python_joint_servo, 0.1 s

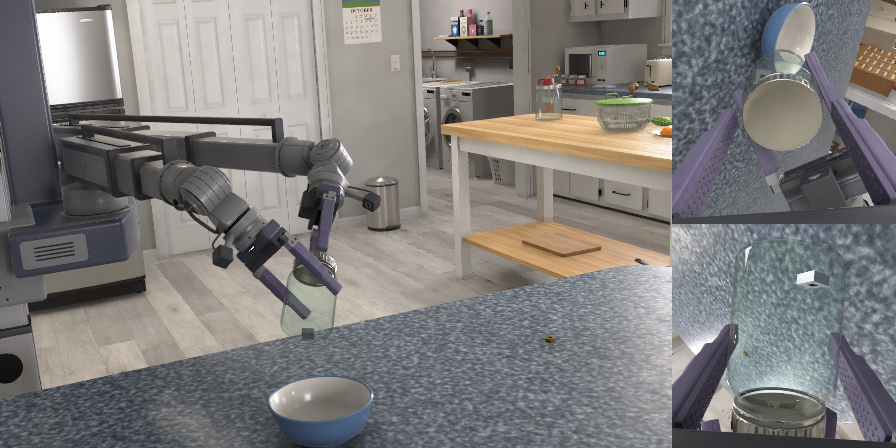R joints 78 81 81 34 -64 -120, 299 -803 1051, 58 -33 -75, -35 72 -60, 77. L joints -64 215 229 52 -64 -140, 319 -757 1097, -44 -71 -55, 3 -63 78, 80. Torso joints 741. Camera -114 -1927 1451, 36 90 -23, 92 -39 -7
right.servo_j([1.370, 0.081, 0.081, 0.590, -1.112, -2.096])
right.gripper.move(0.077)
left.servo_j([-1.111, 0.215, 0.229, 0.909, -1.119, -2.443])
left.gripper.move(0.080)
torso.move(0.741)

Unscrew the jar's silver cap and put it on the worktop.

right.servo_j([1.369, 0.081, 0.081, 0.589, -1.112, -2.096])
right.gripper.move(0.067)
left.servo_j([-1.117, 0.217, 0.230, 0.894, -1.117, -2.442])
